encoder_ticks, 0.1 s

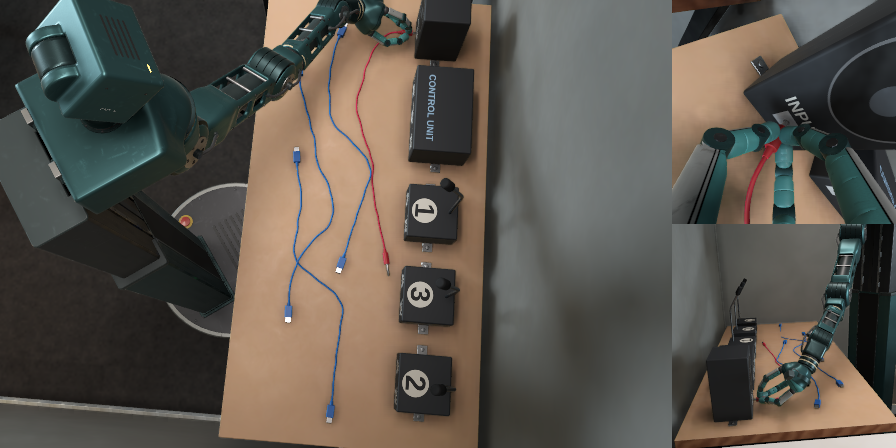R joints -27 43 31 -27 -30 124, 710 162 46, 68 -54 -50, -34 -83 43, 4, tips 0 -14 151, 3 2 150, -12 7 151. Torso joints 682. Base. Camera 137 -450 1487, 11 18 -98, 86 -51 0
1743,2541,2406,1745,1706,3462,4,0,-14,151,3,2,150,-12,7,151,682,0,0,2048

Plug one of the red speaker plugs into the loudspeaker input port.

1745,2541,2407,1746,1706,3459,0,0,-13,151,3,1,150,-11,5,150,682,0,0,2048
